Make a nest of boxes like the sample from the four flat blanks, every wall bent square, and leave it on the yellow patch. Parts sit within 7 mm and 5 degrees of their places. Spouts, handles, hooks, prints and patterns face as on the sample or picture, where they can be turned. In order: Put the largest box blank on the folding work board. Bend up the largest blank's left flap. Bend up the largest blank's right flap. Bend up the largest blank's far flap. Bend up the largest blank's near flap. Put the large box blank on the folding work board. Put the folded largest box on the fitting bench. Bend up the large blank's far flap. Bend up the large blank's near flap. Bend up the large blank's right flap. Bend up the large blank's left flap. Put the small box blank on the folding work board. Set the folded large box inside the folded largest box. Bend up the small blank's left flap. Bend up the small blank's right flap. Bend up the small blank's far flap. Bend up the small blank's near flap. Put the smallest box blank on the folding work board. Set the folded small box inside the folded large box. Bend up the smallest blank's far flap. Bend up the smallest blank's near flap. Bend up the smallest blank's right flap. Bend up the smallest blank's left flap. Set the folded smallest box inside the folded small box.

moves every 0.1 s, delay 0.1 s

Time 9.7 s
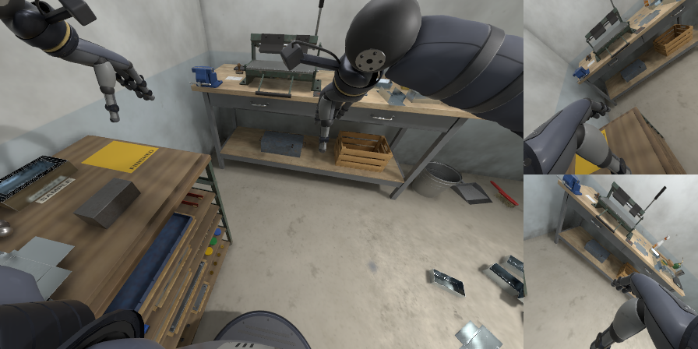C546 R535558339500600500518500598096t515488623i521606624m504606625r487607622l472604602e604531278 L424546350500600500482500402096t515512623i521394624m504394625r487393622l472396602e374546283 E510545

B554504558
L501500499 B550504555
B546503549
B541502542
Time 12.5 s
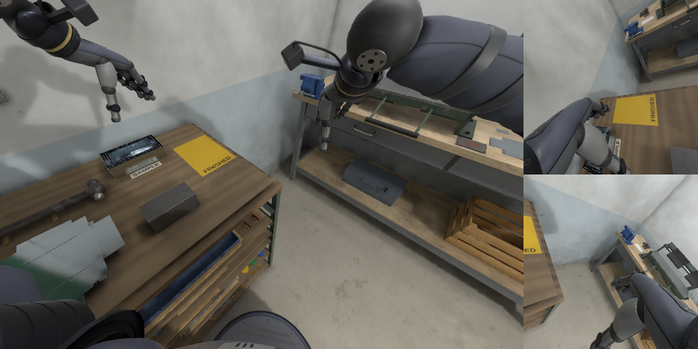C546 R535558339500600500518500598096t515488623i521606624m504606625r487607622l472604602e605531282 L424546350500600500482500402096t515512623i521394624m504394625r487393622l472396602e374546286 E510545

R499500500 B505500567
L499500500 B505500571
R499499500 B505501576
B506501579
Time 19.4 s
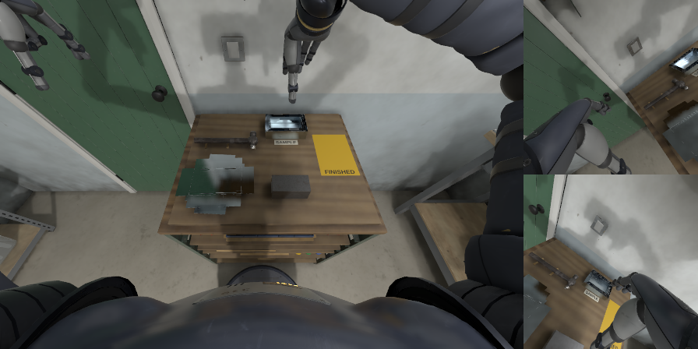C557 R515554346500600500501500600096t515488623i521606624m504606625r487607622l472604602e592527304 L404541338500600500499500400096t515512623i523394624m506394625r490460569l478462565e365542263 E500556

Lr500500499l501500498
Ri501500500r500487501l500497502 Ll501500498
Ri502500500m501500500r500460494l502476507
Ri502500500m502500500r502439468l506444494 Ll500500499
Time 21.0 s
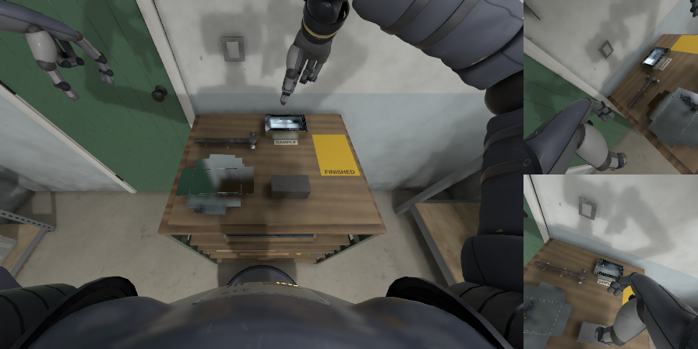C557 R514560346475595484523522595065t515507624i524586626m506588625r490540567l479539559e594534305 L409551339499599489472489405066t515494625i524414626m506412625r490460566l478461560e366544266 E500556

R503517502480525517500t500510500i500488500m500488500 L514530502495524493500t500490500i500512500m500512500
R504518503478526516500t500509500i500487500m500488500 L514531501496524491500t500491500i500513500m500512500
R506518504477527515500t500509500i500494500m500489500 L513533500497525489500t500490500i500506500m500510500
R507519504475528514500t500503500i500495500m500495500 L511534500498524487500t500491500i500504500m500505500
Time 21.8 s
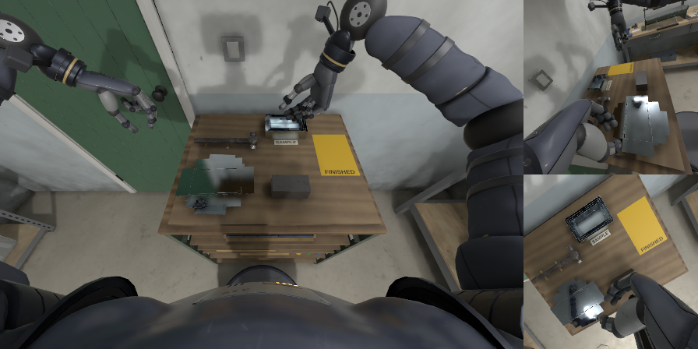C557 R517575349418553478549585520022t515527624i524564626m506565625r490540567l479539559e601552303 L421579339514596475413500450022t515472624i524435626m506435625r490460566l478461560e368555270 E500556

R507511501485515505500t500499500i500501500m501500500 L504518497502509490500
R507512501485514505500t500501500 L503518498502508490500t500499500
R508512501485514504500m500501501 L503518498503507490500
R509512501484514504500 L502518497503506490500
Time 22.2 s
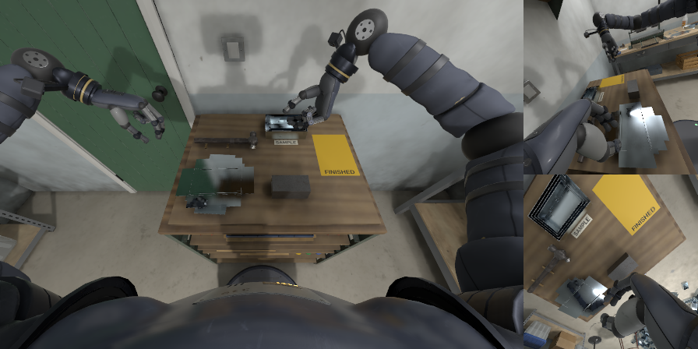C557 R519579350410542487543590488020t515529624i524564625m507564625r490540566l479539559e604556301 L423587338525594475408515463021t515471625i524436626m506435625r490460566l478461560e368560269 E500556

R509512500484514504500 L502517496503506490500
R509512500483514503500 L501517496503505490500
R509512500483514503500 L501518496504504489500
R510513500483514503500 L500518495504504489500
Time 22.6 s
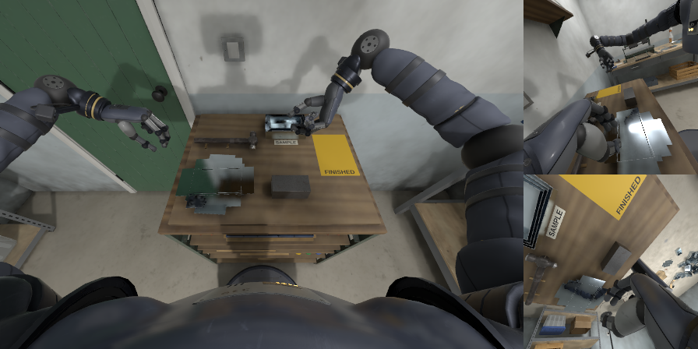C557 R523584350406535498532585458020t515529624i524564625m506565626r490540566l479539559e606561299 L424595337537590477409530472020t515471625i524436626m506435625r490460566l478461560e368564268 E500556

R510513499482514503500 L499518495504504490500
R511513499482513502500 L499517495505502490500
R511513498482512502500 L499517495505501490500
R511513497482512502500 L498517494505500490500
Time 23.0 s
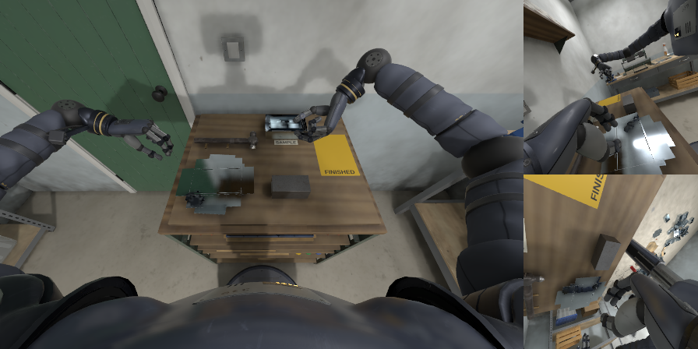C557 R527590351406532509517571432020t515529624i524564625m506565626r490540566l479539559e609565296 L424602335550584481414546479020t515471625i524436626m506435625r490460566l478461560e368568266 E500556

R512513497482513502500e507505493 L498517494505500490500e500506495
R512513498481512502500e507504493 L497517494505500491500e501508494
R512513497481511502500 L496516494505499491500e501512493
R513513496481511501500 L496516494504498491500e501514491
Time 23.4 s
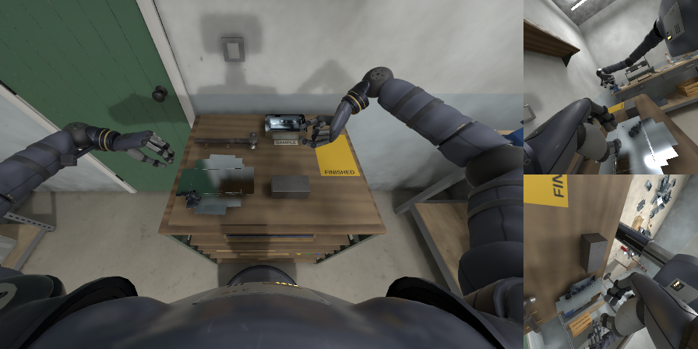C557 R533596350407532518501549413020t515529624i524564625m506565626r490540566l479539559e611568293 L424610333562577487422560483020t515471625i524436626m506435625r490460566l478461560e367572263 E500556

R513514496481511501500 L495516494505497491500e502516490
R516517494476513502500 L493520491506495490500e503521485
R522521491468517502500 L489526487508493489500e503523480
R526518489464518503500 L487529485509491489500e504523478
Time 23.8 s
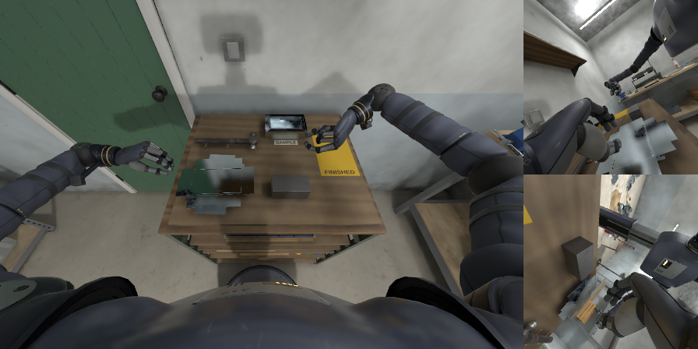C557 R539603348410537523483520403020t515529624i524564625m506565626r490540566l479539559e614571289 L422617330573568496432572485020t515471625i524436626m506435625r490460566l478461560e368579258 E500556

R527512487463517503500 L487527484509490489500e507527475
R527511486464515503500 L486525484508490491500e509527474
R527515486465514503500 L485524484507490493500e509524475
R527518486466512504500 L489516489504493496500e507515482
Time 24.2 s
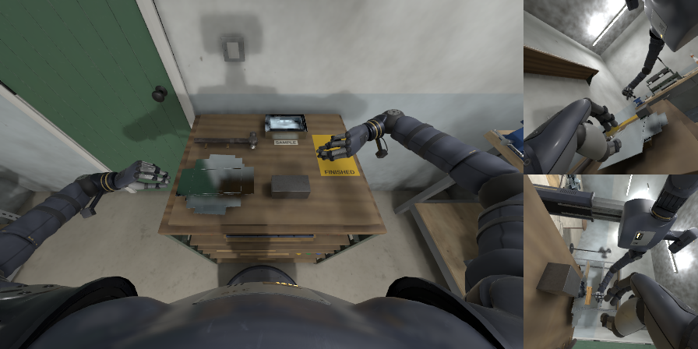C557 R550609343414546523460467415020t515529624i524564625m506565626r490540566l479539559e618575282 L416628325582555516446583486020t515471625i524436626m506435625r490460566l478461560e371590247 E500556

R527521485467511505500 L496506495502497499500
R526522485469510505500
R525523485470509505500
R525520485472508505500 L501500500
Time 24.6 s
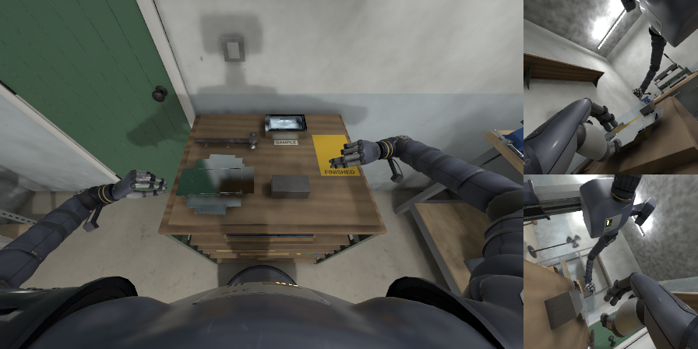C557 R562618336414549513451429449020t515529624i524564625m506565626r490540566l479539559e621579275 L413632322582552524450586487020t515471625i524436626m506435625r490460566l478461560e372594243 E500556

R524515486474507505500
R522510486476506505500
R520508487478505505500
R514506491485503504500
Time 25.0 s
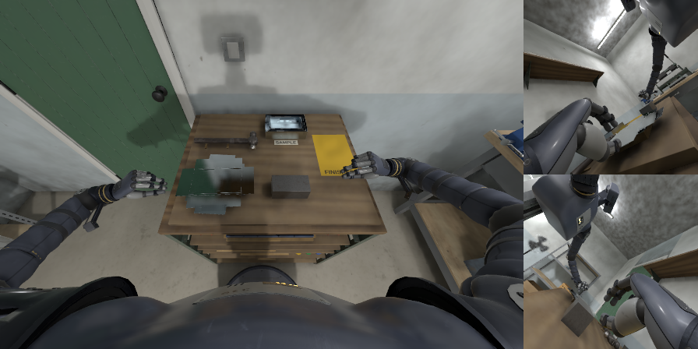C557 R572625329411546504454412487020t515529624i524564625m506565626r490540566l479539559e623582270 L413632322582552523450586486020t515471625i524436626m506435625r490460566l478461560e372594243 E500556

R506503497
hold
R499499500
hold
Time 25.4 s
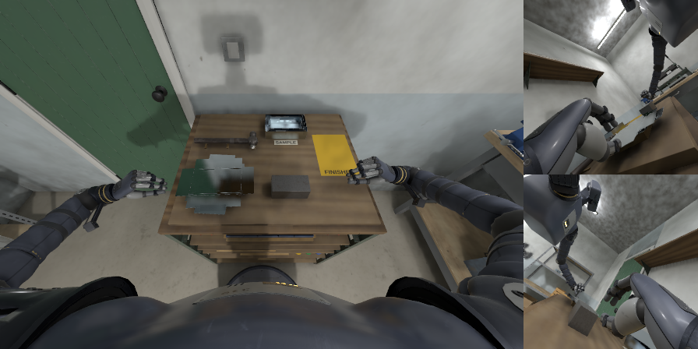C557 R576626327410543500457410500020t515529624i524564625m506565626r490540566l479539559e623583268 L413632322582552523450586486020t515471625i524436626m506435625r490460566l478461560e372594243 E500556

L500500500
L502506501500500499500
L505514502500500497500e513519503
L508519503501500497500e519526504
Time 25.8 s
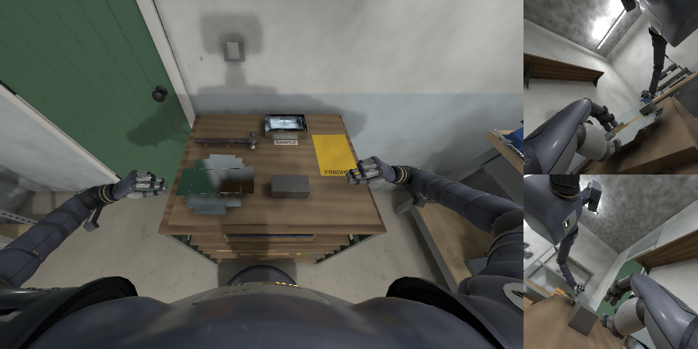C557 R576626327410543500457410500020t515529624i524564625m506565626r490540566l479539559e623583268 L414633322583551523451586486020t515471625i524436626m506435625r490460566l478461560e373595243 E500556

L510519504501500497500e521526506
L513514505501500497500e519521505
L517507505t500498500i500503500m501502500e515517501
L517502505t500495500i500506500m501505500e512513498
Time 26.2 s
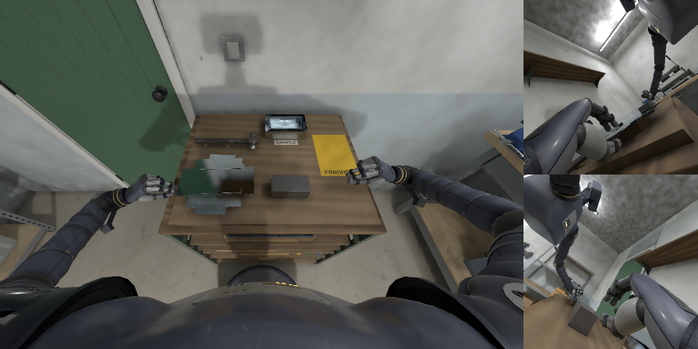C557 R576626327410543500457410500020t515529624i524564625m506565626r490540566l479539559e623583268 L418640324585547524455588488020t515471625i524436626m506435625r490460566l478461560e381606245 E500556

L516500504t500495500i500507500m500505500e512512497
L510498503500500498500t500495500i500507500m500506500e511510499
L504496501501500495500t500495500i500507500m500506500e510509500
L500495500502499494500t499495500i500507500m500506500e510509500
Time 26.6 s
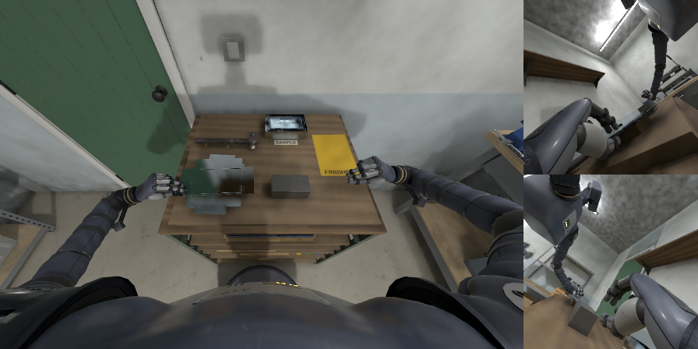C557 R576626327410543500457410500020t515529624i524564625m506565626r490540566l479539559e623583268 L425640326586546524456589488009t516466625i524443626m506441626r490460566l478461560e387611245 E500556

L499495500502500494500t499500499m500506499e510508501
L500496500501500495500t500489496i498507497m499504497r500499499
Lt503473489i496513494m499510494r500500497l501499498
Lt506460479i495518491m498514491
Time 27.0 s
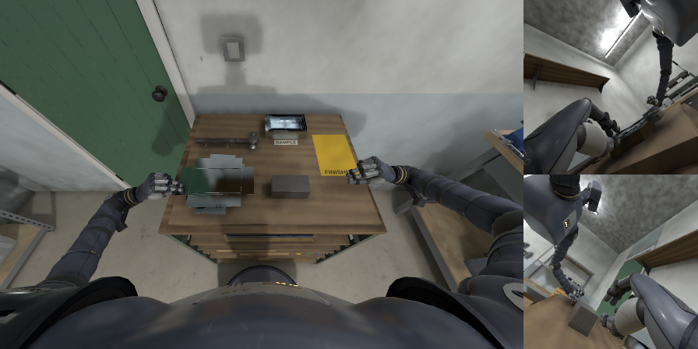C557 R576626327410543500457410500020t515529624i524564625m506565626r490540566l479539559e623583268 L425638326589538525464593490002t515465625i524449626m506448625r490460566l478461560e390614245 E500556

Lt506461478i495519490m499515491r500500497l501500497
L501493500501500499500t506461478i495520490m498516490r500500497l501500497
L501484500501500497500r500500497e505504496
L503471501502500495500r500500497l500500498e512510493
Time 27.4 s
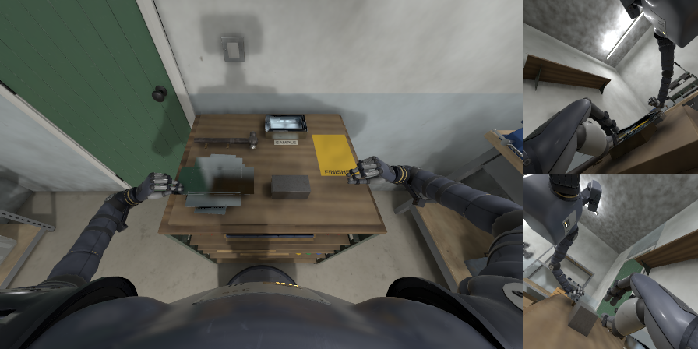C557 R576626327410543500457410500020t515529624i524564625m506565626r490540566l479539559e623583268 L425638326590536525465593490000t515462624i523449625m506448624r490460563l479461557e391614245 E500556

L505460501502500493500r500499497l500500498e514512493
L508453502503500491500e516512494
L509449502503500489500m499517490r500499497l500499498e521514498
L510448503503500488500t506464480i494521489l500499498e524515502
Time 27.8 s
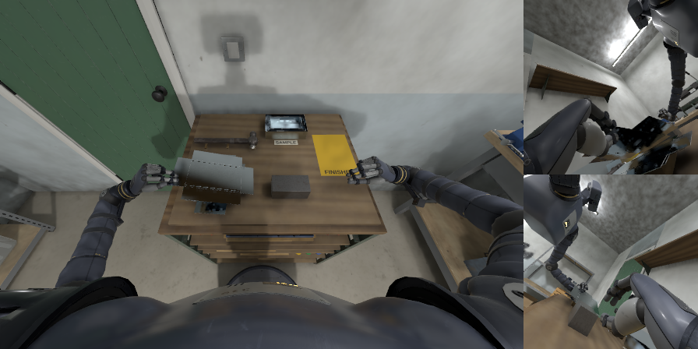C557 R576626327410543500457410500020t515529624i524564625m506565626r490540566l479539559e623583268 L427621326593526526475597493000t515460623i523449626m505448624r490460559l479460554e396619242 E500556

L510448503503500488500e525514506
L509453503503500489500t506466481m498519488r500499499l500499499
L508460502503500490500m497521486l500499499e516507507
L505474501502500493500e513506506
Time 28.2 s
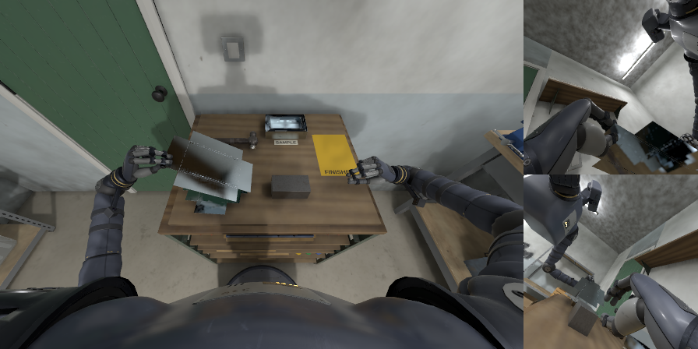C557 R576626327410543500457410500020t515529624i524564625m506565626r490540566l479539559e623583268 L431598328596509527491600497000t515459623i525449625m507446626r490459557l478459552e405624244 E500556

Li493520490r499498499e508503503
hold
hold
L518498498
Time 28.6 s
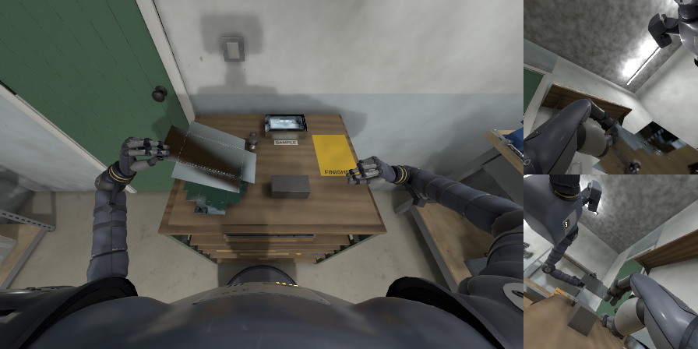C557 R576626327410543500457410500020t515529624i524564625m506565626r490540566l479539559e623583268 L433592328596504527496600499000t514459623i524449626m507446626r490457556l478458551e409626245 E500556

L537496496
L550495495501501499500
L555495495e523509492
L557494495t508466481m497522485
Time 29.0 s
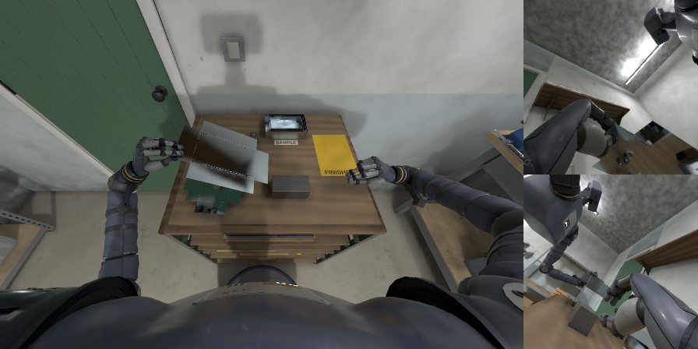C557 R576626327410543500457410500020t515529624i524564625m506565626r490540566l479539559e623583268 L446590327596504527497600499000t514459623i524449626m507446626r489457556l478458551e415629243 E500556

L556494494
L556494494500501499500e515504495
L557495494e507502497
L555498495500501501500e502501500
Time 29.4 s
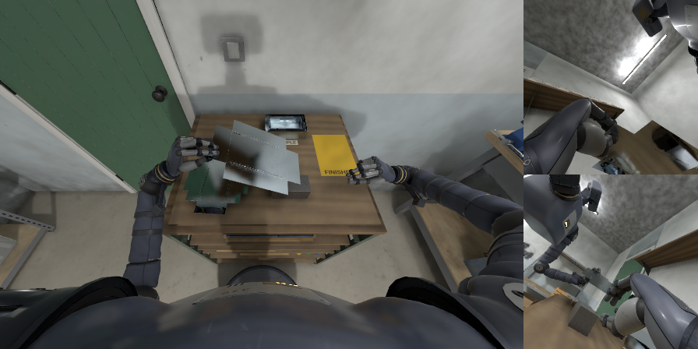C557 R576626327410543500457410500020t515529624i524564625m506565626r490540566l479539559e623583268 L471588324597503526497600499000t515459623i524449626m507447626r489457556l478458551e424631240 E500556

L551504495500501502500e507501501
L543518496499501505500e508501499
L533532497498500508500e500500497
L517540497497500510500e490499496
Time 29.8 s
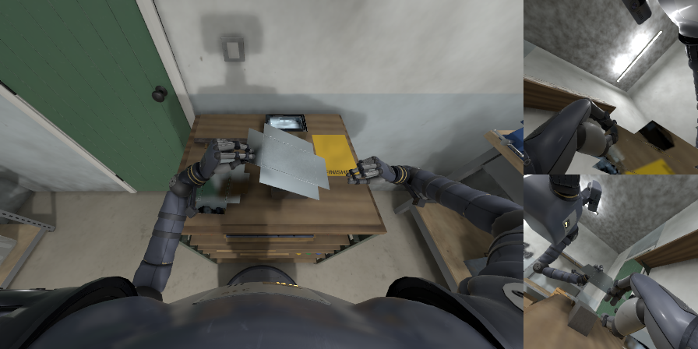C557 R576626327410543500457410500020t515529624i524564625m506565626r490540566l479539559e623583268 L493591322597508524493600498000t515459623i524449626m507447625r489457556l478458551e427632240 E500556

L504543497497500511500m497522484
L495542498497500512500
L492541498497500512500
L492537498497500510500
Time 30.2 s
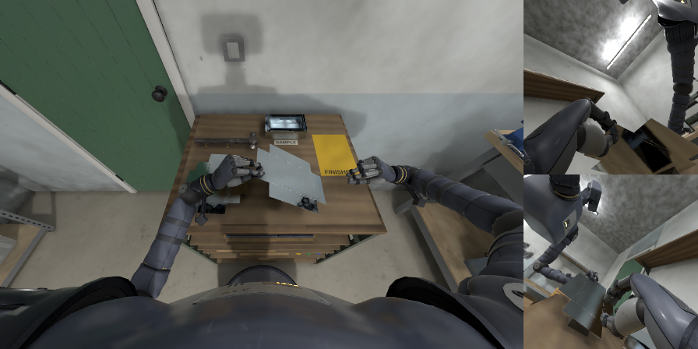C557 R576626327410543500457410500020t515529624i524564625m506565626r490540566l479539559e623583268 L497609321594524523476597494000t515459623i524449626m507447625r489457556l478458551e422631238 E500556

L493532498498500509500
L495525499498500507500
L496518499498500506500t506472487i495515493m498515491
L498512499499500505500t502490496i498505498m499505497
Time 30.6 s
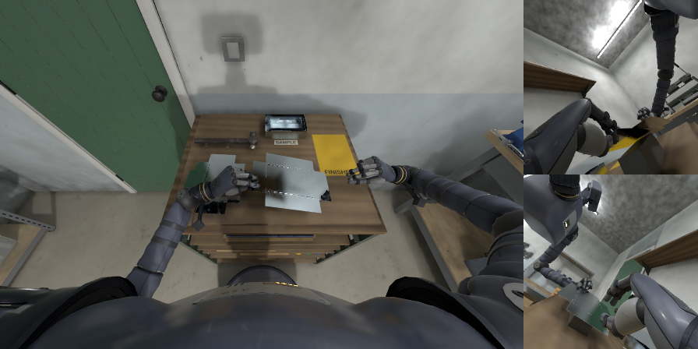C557 R576626327410543500457410500020t515529624i524564625m506565626r490540566l479539559e623583268 L494623320590537522464593491000t515461624i524450626m507449623r489457556l478458551e418630236 E500556

L499507500499500504500t500500499i500499500m500499500e492497502
L500507500499500504500t499500499i499497500m500497501
L500508500499500505500t500501499i500496500m501495501
L500510500499500506500t500501499i500495500m500495500
